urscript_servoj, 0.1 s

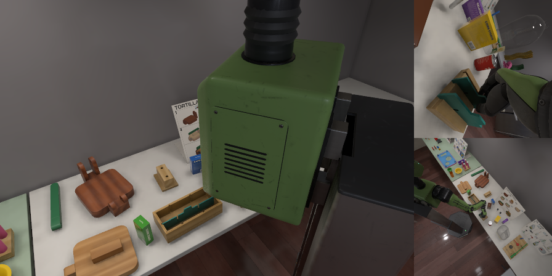R joints 4 25 47 -95 96, 179 -446 809, -50 29 -82, -51 -86 0, 16, tips 15 32 125, 24 62 126, 6 63 125, -10 40 66. Torso joints 920. Base. Camera -33 349 1668, 36 -72 -59, -90 -43 -3
servoj([0.0640, 0.4412, 0.8202, -1.6565, 1.6828])
rq_move(213)
set_thumb([0.015, 0.032, 0.125])
set_index([0.024, 0.062, 0.126])
set_middle([0.006, 0.063, 0.125])
set_ring([-0.010, 0.040, 0.066])
set_torso([0.920])
set_base([0.000, 0.000, 0.0000])

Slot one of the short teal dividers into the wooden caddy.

servoj([0.0635, 0.4416, 0.8210, -1.6567, 1.6827])
rq_move(243)
set_thumb([0.015, 0.038, 0.125])
set_index([0.024, 0.055, 0.126])
set_middle([0.006, 0.059, 0.125])
set_base([0.000, 0.000, -0.0001])
